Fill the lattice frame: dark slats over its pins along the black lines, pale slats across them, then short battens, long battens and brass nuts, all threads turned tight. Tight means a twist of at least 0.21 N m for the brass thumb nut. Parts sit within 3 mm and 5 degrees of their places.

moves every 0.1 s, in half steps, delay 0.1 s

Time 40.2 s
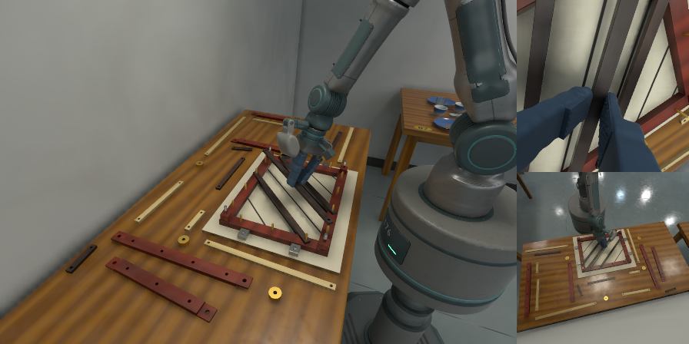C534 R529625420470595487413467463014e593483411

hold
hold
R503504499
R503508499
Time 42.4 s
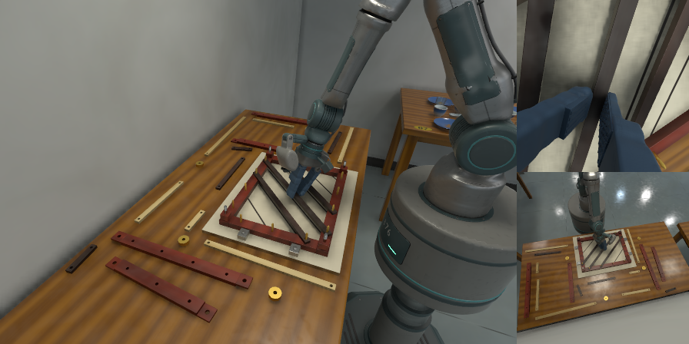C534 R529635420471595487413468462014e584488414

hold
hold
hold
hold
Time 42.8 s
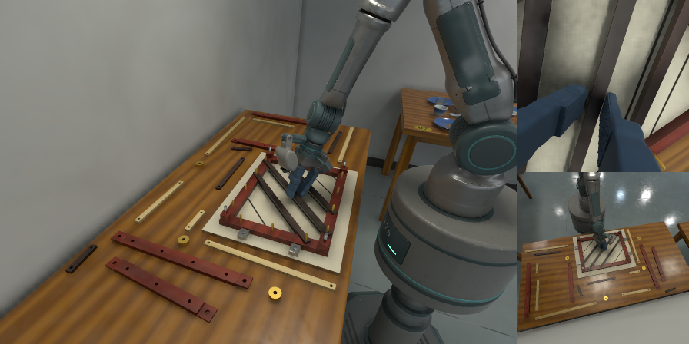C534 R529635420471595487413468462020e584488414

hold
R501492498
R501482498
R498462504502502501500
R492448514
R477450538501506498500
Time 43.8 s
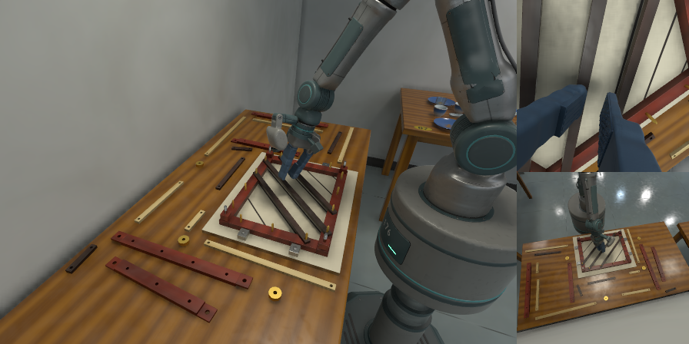C534 R520625434472595490409470470020e587487418

R434498609502520494500
R433496610501520496500
R434498609503520497500
R433498608503520497500
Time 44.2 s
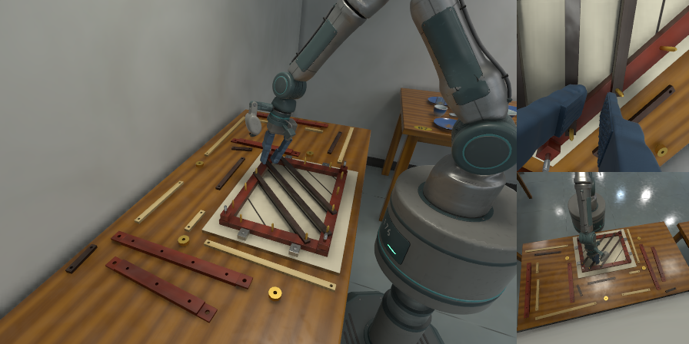C534 R506625456475597494405474483020e579496428

R433498607503520497500
R434498607501522496500
R434500607501522496500
R433506607502520496500
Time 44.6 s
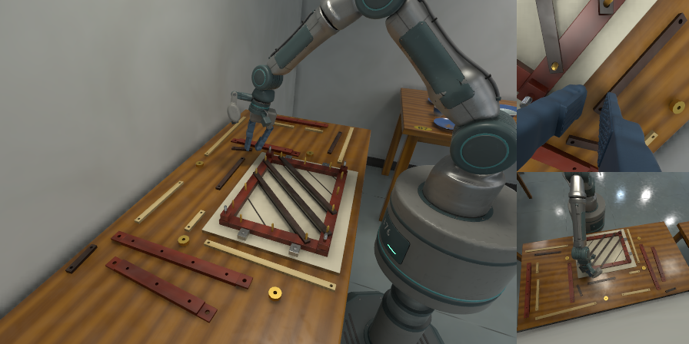C534 R494625476477597498403477495020e572505435

R434516605502520496500
R440532594502518496500
R450542580502516498500
R468538551
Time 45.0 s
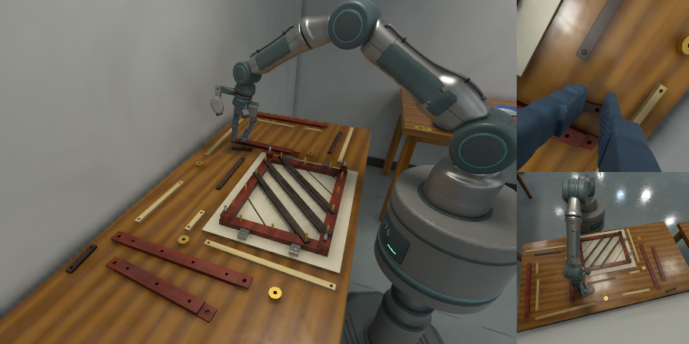C534 R481628497482598501402482509020e563524446

R484522525502504502500
R494508506
hold
hold
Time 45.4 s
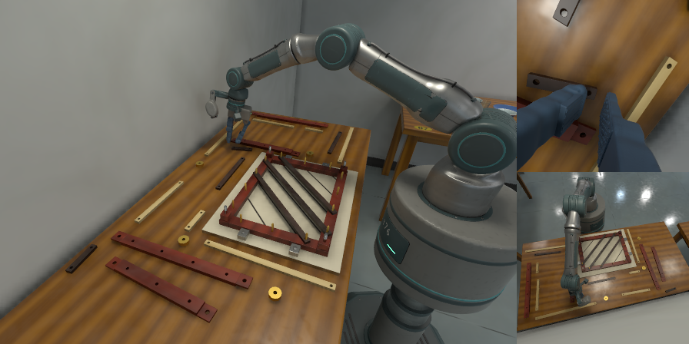C534 R476634505482598503402482513020e559535450

hold
hold
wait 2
R502494498500500500540
R504494498500500500540
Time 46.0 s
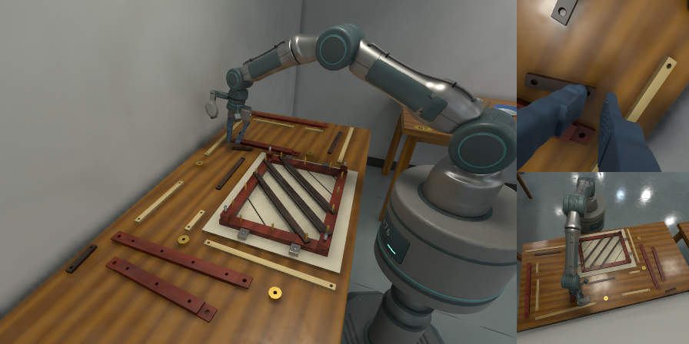C534 R476634505482598503403482513020e559535450

R504496498500500500540
R504502498500500500540
R502510498500502500540
R502516498500502500530
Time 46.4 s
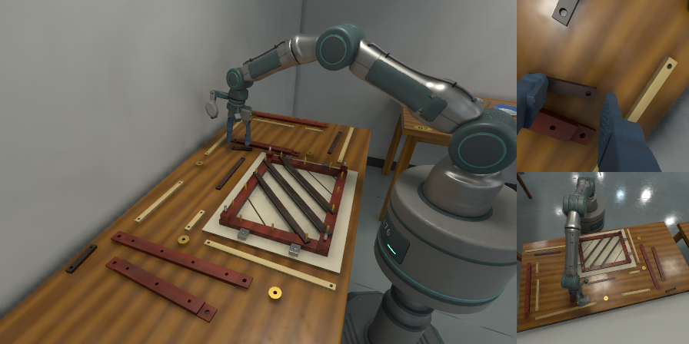C534 R477635505482598503403482513075e559535451

R504522498500500500500
R504522498
R504520498
R502516498
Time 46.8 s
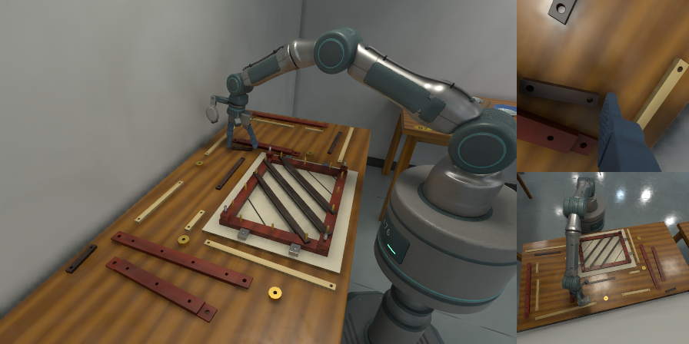C534 R477640505482598502402482513090e558538451

R502512498
R502508498
R502502498
hold
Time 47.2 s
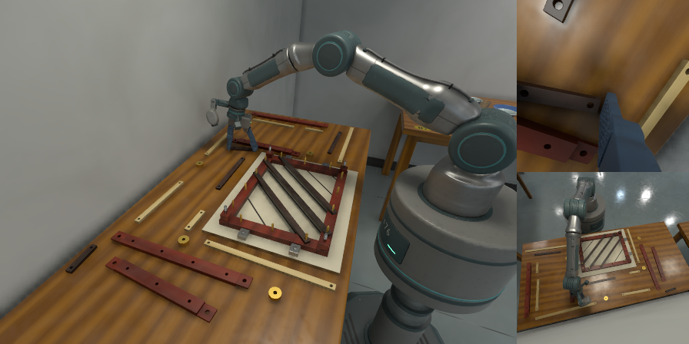C534 R477642505482598502403482513090e557539451

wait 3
R502496498500500500484
hold
hold
R502498498
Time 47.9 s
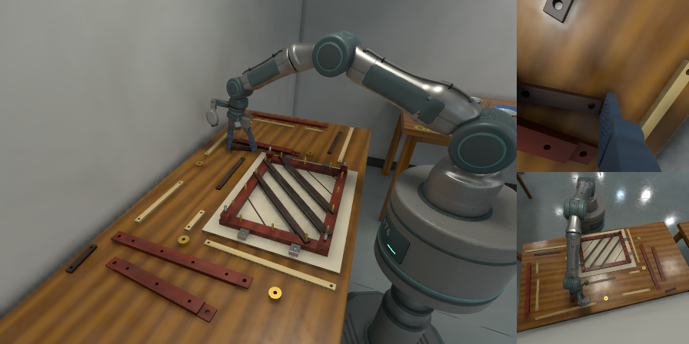C534 R477642505483598502402483513082e557539451

R500502498500500502500
hold
R502500498500500502491
hold
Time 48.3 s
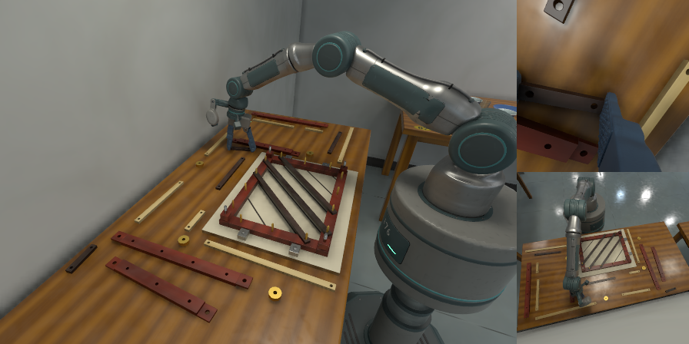C534 R477642505483599502402483513081e557540451

hold
R502492498
R502482498
R508458495500496502500
R519436488500490502500
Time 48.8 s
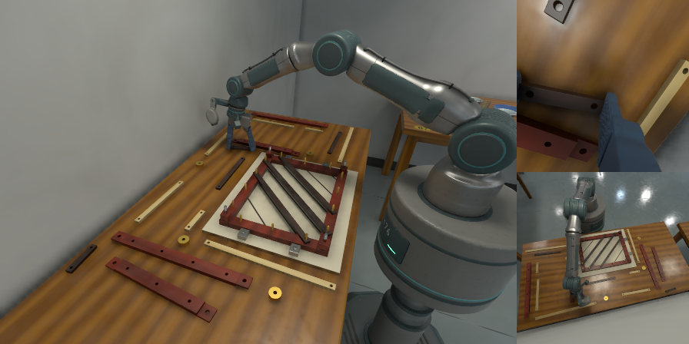C534 R477639505482598502402482512081e558537451

R544420471500474500500
R570420452500458500500
R594428438500444500500
R608444429498436498500
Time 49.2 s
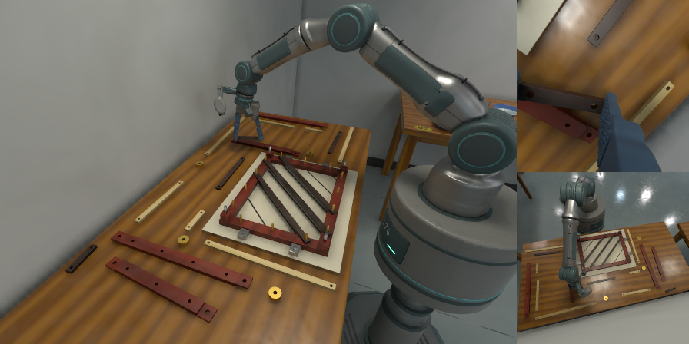C534 R489625497481598499403481487081e568517446

R614466424498432498500
R614484422499430497500
R615496422499430497500
R615498424499430497500
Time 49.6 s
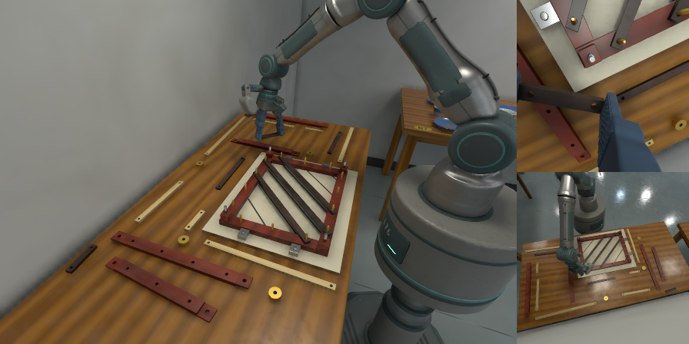C534 R508620484483598492416481449081e577504441

R616498422500430497500
R617498424499428499500
R618498423498428497500
R617498426498430497500
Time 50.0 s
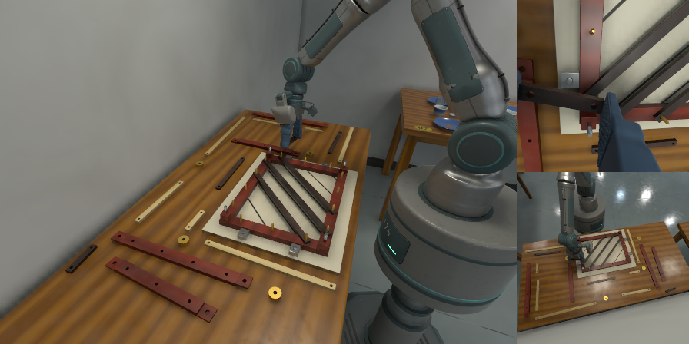C534 R534621467490598485455482413081e590491433

R616498426499430498500
R617498425499430498500
R616500425500430498500
R613506428500430498500
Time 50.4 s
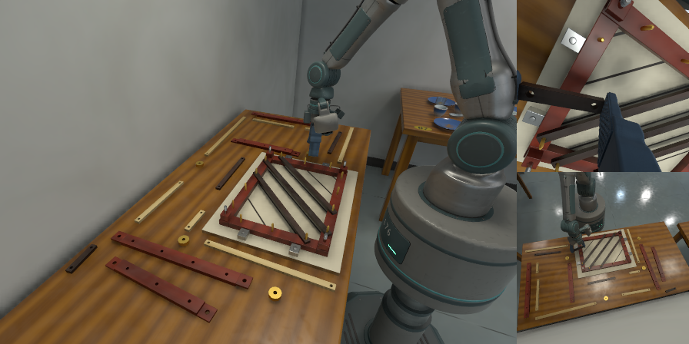C534 R556621453499598483500483401081e600483425

R603514435500436498500
R589520444500446498500
R559516461501464498500
R534510479499480497500
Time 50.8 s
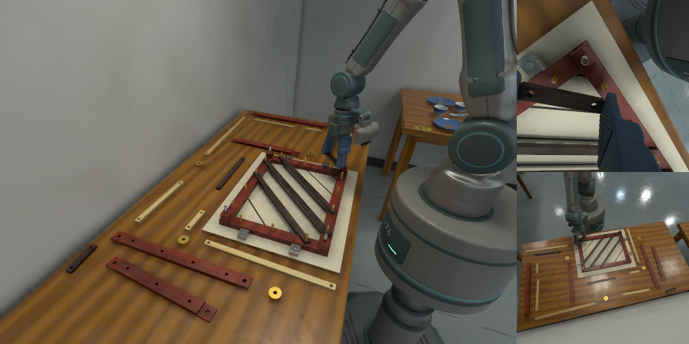C534 R573624442505599484534483408081e605480420

R513502491
R505500498
hold
hold
hold
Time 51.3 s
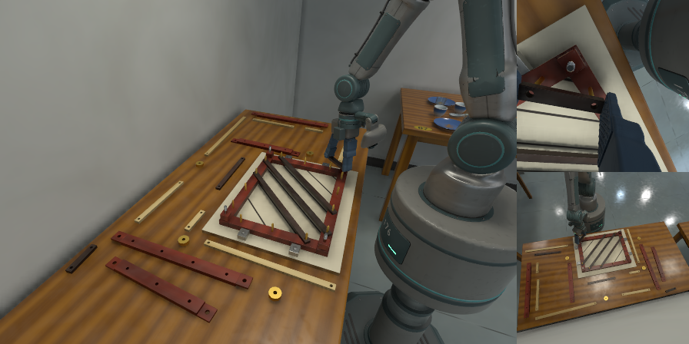C534 R575625441507598484539482410081e606480420

R503504499504500502500
R502508501
R502510501504500502500
R503508499
R503506499
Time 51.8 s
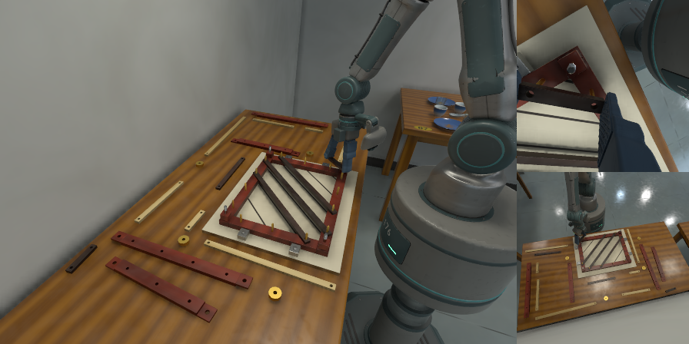C534 R575627441506599486539484409081e605481421

R504506497
R501508498
R501510498
R501516498
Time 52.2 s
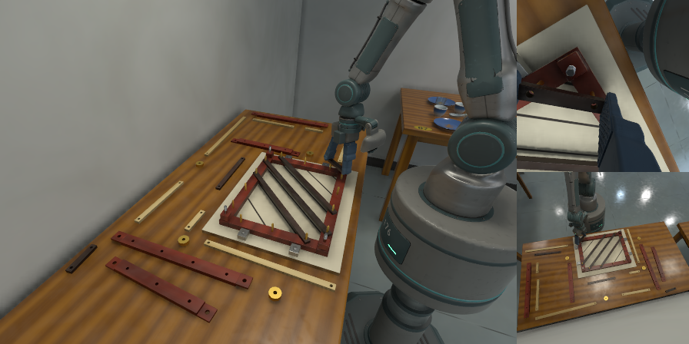C534 R575629441506599486539484409081e603481422

R504520497
R504524497
R503522499
R503516499
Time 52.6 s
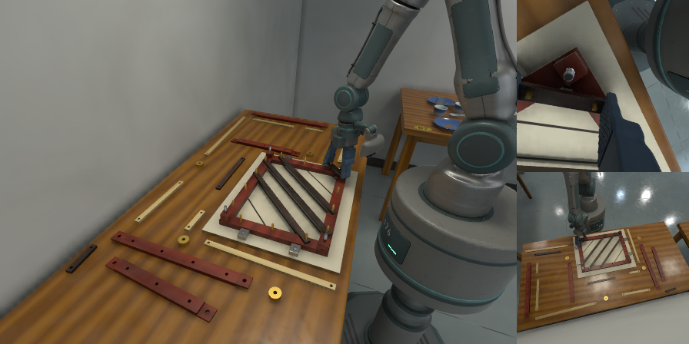C534 R575634441506599486539484409081e599484425

R501508498
hold
hold
hold
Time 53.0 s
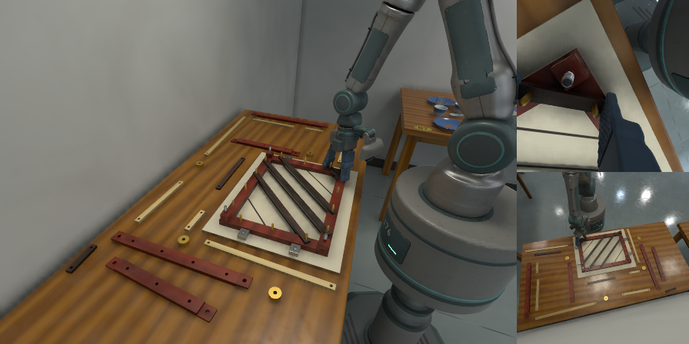C534 R575635441506599486539484409081e598485426

hold
R503498499500500500510
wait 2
R502498496
hold
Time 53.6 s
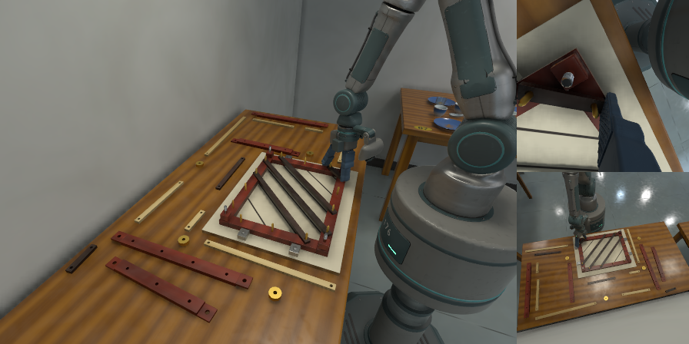C534 R575635441506599486539484409090e598485426

hold
R503494499
R503490499
R502478496
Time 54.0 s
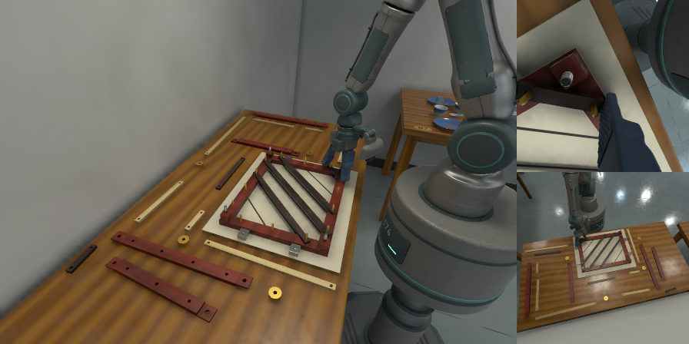C534 R575635441506599486539484409090e599484426

R502466496
R501462498
R503470499
R501482498
